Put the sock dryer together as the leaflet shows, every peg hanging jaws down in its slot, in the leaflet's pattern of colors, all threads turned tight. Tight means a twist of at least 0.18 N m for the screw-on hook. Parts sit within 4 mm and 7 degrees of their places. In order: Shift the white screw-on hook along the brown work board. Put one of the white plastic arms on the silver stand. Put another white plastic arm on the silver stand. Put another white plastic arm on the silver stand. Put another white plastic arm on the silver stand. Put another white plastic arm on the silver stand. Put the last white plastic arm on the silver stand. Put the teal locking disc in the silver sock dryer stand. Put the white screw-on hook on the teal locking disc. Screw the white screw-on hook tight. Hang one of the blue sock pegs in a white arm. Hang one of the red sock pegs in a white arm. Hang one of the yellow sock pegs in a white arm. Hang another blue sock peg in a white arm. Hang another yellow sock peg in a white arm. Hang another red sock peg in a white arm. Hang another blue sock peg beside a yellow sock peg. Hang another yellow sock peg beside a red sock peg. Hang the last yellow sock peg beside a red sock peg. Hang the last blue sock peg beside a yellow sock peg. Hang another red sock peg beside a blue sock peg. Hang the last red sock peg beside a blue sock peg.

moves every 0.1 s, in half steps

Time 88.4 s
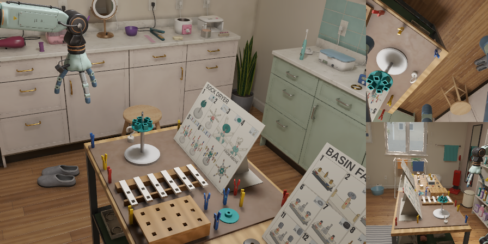C529 R416649569500600499446501584142t500418647i571541647m429541647e345579520

Rt500501500i499500500m501500500
R500500500500510500500t500512500i490494500m510494500
R500500500500528500500
R500500500500548500500t500510499i491495499m509495499
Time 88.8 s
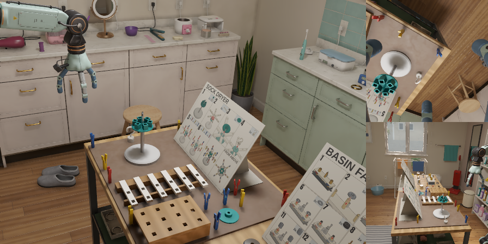C529 R416649569500600499459501591125t500429647i561535647m439535647e345579520

R500500500500568500500t500507499i491495499m509495499
R500500500500580500500t500506500i490495500m510495500
R500500500500584500500t500505500i490494500m510494500
R500500500500588500500t500506500i489494500m511494500
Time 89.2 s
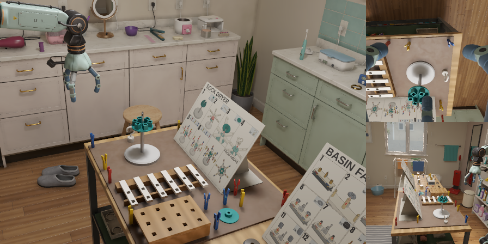C529 R416649569500600499519501598104t500437647i550529647m450529647e345579520

R500500500500586500500t500507500i490494500m510494500
R500500500501586502500t500508500i490494500m510494500
R500500500501588502500t500508500i490494500m510494500
R500500500500586500500t500509500i490494500m510494500
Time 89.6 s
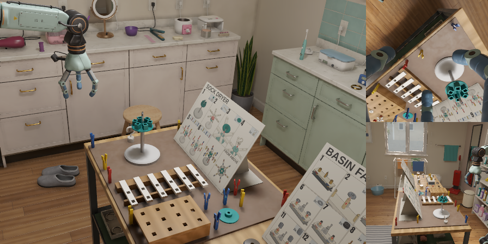C529 R416649569500600499576501565079t500446646i538522647m462522647e345579520

R500500500500588500500t500509500i490494500m510494500
R500500500500588500500t500511500i490494500m510494500
R500500500500588500500t500512500i490494500m510494500
R500500500500586500500t500512500i496497500m504497500
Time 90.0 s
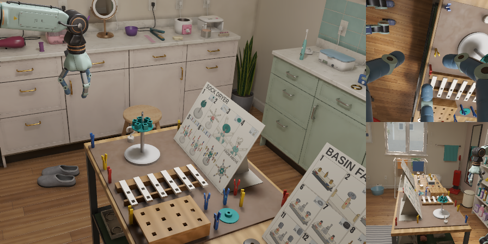C529 R416649569500600499600500504052t500460647i527515647m473515647e345579520

R500500500500586500500t500512500i496498500m504498500
R500500500500586500500t500503500
R500500500500588500500t500507497i486492495m514492495
R500500500500588500500t500505500i499499500m501499500
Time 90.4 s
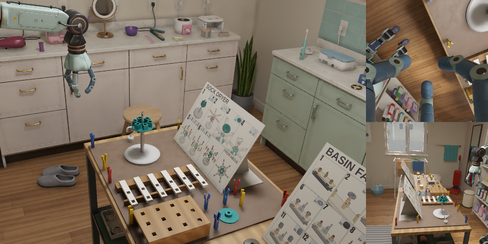C529 R416649569500600499581500442034t500469645i519511645m481511645e345579520

R500500500500586500500t500511497i489494495m511494495
R500500500502584499500t500519493i480489489m520489489
R500500500502578499500t500499501i505503502m495503502
R499500498500566500500
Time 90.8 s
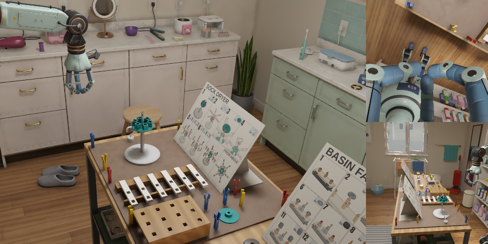C529 R416649569500600500533500406017t500479644i512507642m488507642e344578520

R500500500500546500500
R500500500500526500500
hold
hold
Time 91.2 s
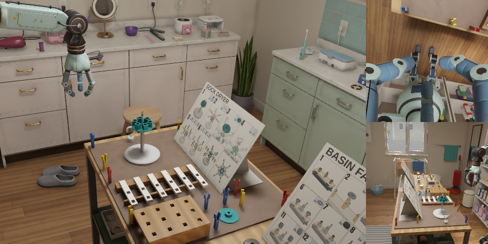C529 R416649569500600500517500401038t500472646i523514647m477513647e344578519

R500498500500500500500
R501486502e501486502
R503466501e501464502
R503452503e500448500
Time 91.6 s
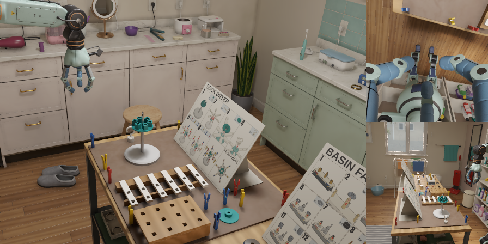C529 R416643569501600500517500401039t500472646i523514647m477514647e344575520

R503452503500500500500e500444500
R503460501e500448500
R499474498e503454501
R497494497
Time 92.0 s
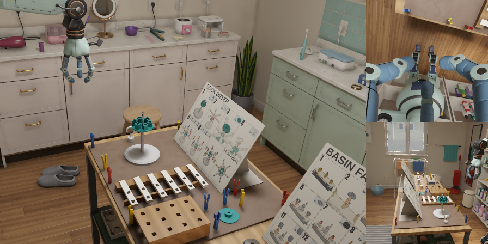C529 R417636569501600500517500401039t500472646i523514647m477514647e345564520

R497506499499500503500
hold
hold
hold
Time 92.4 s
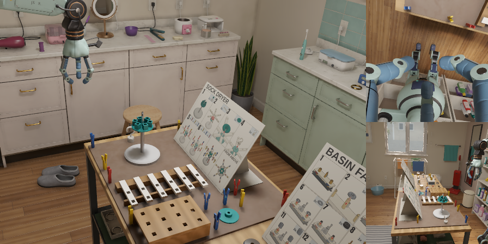C529 R416637568500600500517500401039t500472646i523514647m477514647e345563520

hold
B506497498
B516491495
B527484491
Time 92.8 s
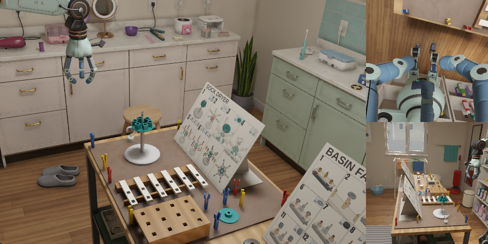C529 R420636568500600500516500401039t500472646i523514647m477514647e348563520

R511502500 B538477487
B546472485
B550470483
B552469482
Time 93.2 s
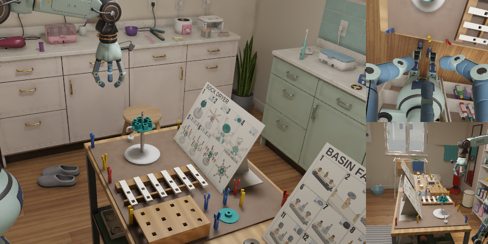C529 R448637563500600500511500401039t500472646i523514647m477514647e371563519

B551469483
B547471485
B539477487
B530482489
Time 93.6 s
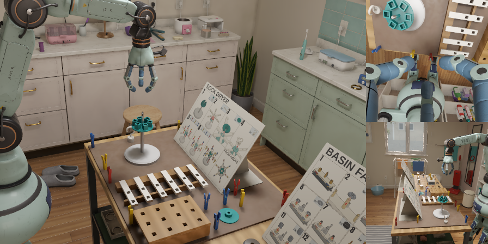C529 R475637558499600500507500400039t500472646i523514647m477514647e396563517

B520488493
B509495497
hold
hold
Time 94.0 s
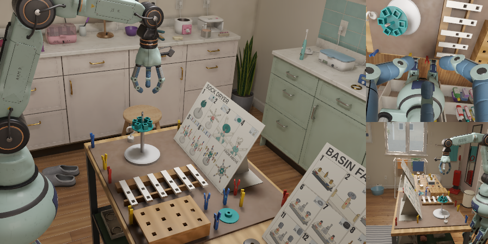C529 R478637557499600500506500400039t500472646i523514647m477514647e402563516

hold
hold
hold
hold
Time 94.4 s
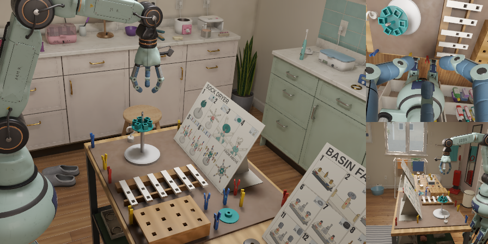C529 R478637557500600500506500400039t500472646i523514647m477514647e402563516

hold
hold
hold
R492502521
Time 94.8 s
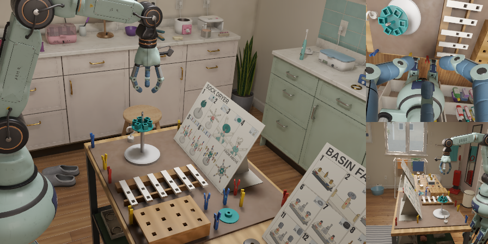C529 R478637557500600500506500400039t500472646i523514647m477514647e402563516

R480504548
R469518578
R464536595
R464556600
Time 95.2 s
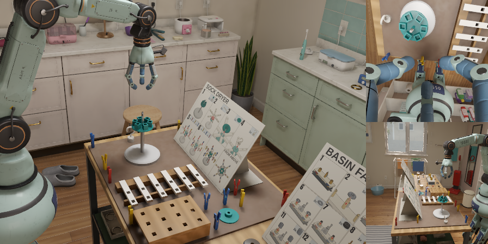C529 R472641572500600499506499400039t500472646i523514647m476514647e403565521

R467572592
R470588579
R473598567
R476606563
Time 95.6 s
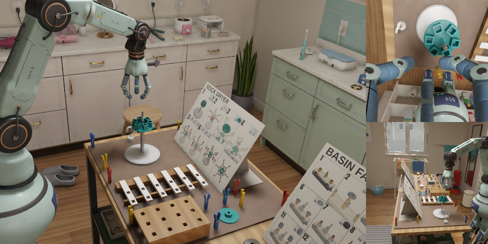C529 R465659590500600499506499400039t500472646i524514647m476514647e407569532

R476608559
R476608559
R476608559502502499500
R478604554
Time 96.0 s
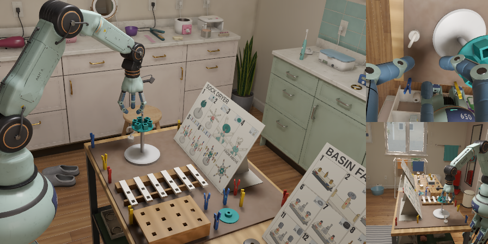C529 R459686605500600499505499400039t500472646i524514647m476514647e413577545

R479596547
R488576532
R494552516
R498526505
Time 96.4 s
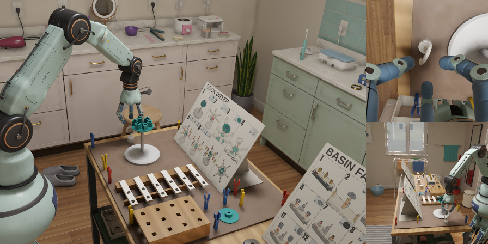C529 R457700611500600500505500400039t500472646i524514647m476514647e416585554

hold
hold
hold
R503526503
R504554505502498499500
